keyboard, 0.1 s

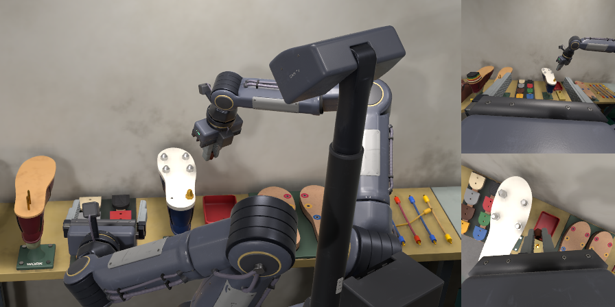R -11 996 1599, -15 94 31, 82 -5 56, 15. L -190 834 1139, -1 7 100, 100 -2 1, 110. Base. Camera 1207, 2 53 85, 100 -4 0

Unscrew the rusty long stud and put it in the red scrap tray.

R> d6 f23 w11 i2 e2 j2 x15
